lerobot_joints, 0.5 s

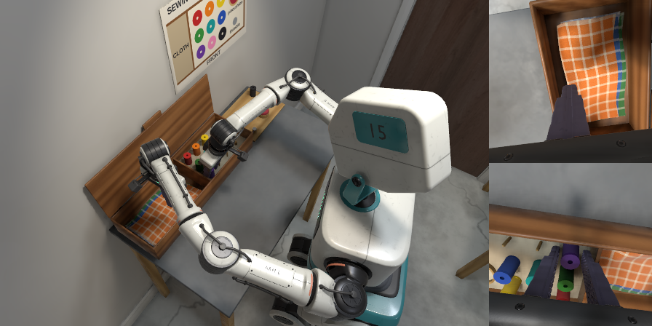R joints 107 23 -100 89 -89 84 -100, 542 -96 72, 25 -6 -97, 24 97 0, 35. L joints 104 8 -89 45 99 -102 -65, 591 95 131, 0 0 -100, 97 -24 0, 0. Torso joints 205. Base. Camera 200 529 1107, 19 -55 -81, -94 -34 1
{"right_j1.pos": 106.6, "right_j2.pos": 22.9, "right_j3.pos": -99.6, "right_j4.pos": 89.3, "right_j5.pos": -89.4, "right_j6.pos": 84.4, "right_j7.pos": -100.5, "right_grip.pos": 28, "left_j1.pos": 104.3, "left_j2.pos": 7.7, "left_j3.pos": -89.4, "left_j4.pos": 45.4, "left_j5.pos": 98.5, "left_j6.pos": -101.7, "left_j7.pos": -65.0, "left_grip.pos": 0, "t1.pos": 205.4, "forward.pos": 0.0, "left.pos": 0.0, "turn_left.pos": 0.0}

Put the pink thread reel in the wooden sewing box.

{"right_j1.pos": 110.3, "right_j2.pos": 23.8, "right_j3.pos": -96.9, "right_j4.pos": 87.9, "right_j5.pos": -86.2, "right_j6.pos": 88.7, "right_j7.pos": -102.9, "right_grip.pos": 28, "left_j1.pos": 104.3, "left_j2.pos": 7.6, "left_j3.pos": -89.4, "left_j4.pos": 45.4, "left_j5.pos": 98.5, "left_j6.pos": -101.7, "left_j7.pos": -64.9, "left_grip.pos": 0, "t1.pos": 205.4, "forward.pos": 0.0, "left.pos": 0.0, "turn_left.pos": 0.0}
